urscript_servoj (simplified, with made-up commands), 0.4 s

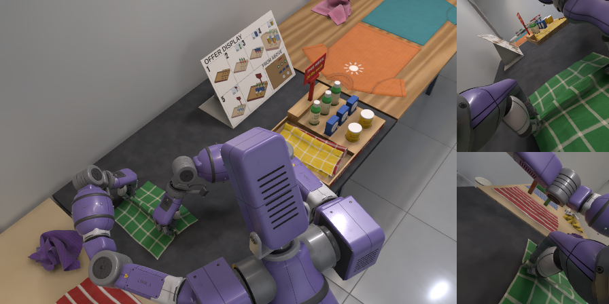R joints 123 3 -85 81 108 -63 -37, 444 187 31, 0 1 -100, -35 94 1, 0, tips 15 44 125, 21 57 125, 2 51 127, -13 48 122. L joints 110 44 -58 63 102 -81 -56, 635 250 31, 1 -3 -100, -35 94 -3, 0, tips 16 -30 123, 20 -44 123, 4 -42 123, -12 -47 121. Torso joints 273. Base. Camera -279 325 1256, 57 -28 -77, -48 -88 -3
right: servoj([2.1445, 0.0572, -1.4893, 1.4179, 1.8833, -1.0991, -0.6473])
right: rq_move(255)
right: set_thumb([0.015, 0.044, 0.125])
right: set_index([0.021, 0.057, 0.125])
right: set_middle([0.002, 0.051, 0.127])
right: set_ring([-0.013, 0.048, 0.122])
left: servoj([1.9175, 0.7762, -1.0103, 1.0923, 1.7799, -1.4055, -0.9812])
left: rq_move(255)
left: set_thumb([0.016, -0.030, 0.123])
left: set_index([0.020, -0.044, 0.123])
left: set_middle([0.004, -0.042, 0.123])
left: set_ring([-0.012, -0.047, 0.121])
set_torso([0.273])
set_base([0.000, 0.000, 0.0000])

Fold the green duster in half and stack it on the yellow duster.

right: servoj([2.1836, 0.0775, -1.4860, 1.4486, 1.9171, -1.1061, -0.6284])
right: set_thumb([0.018, 0.067, 0.114])
right: set_index([0.020, 0.047, 0.121])
right: set_middle([0.004, 0.040, 0.122])
right: set_ring([-0.013, 0.047, 0.121])
left: servoj([1.9620, 0.7854, -1.0430, 1.1186, 1.7938, -1.4200, -0.9402])
left: set_thumb([0.017, -0.048, 0.118])
left: set_index([0.019, -0.034, 0.118])
left: set_middle([0.004, -0.040, 0.122])
set_torso([0.275])
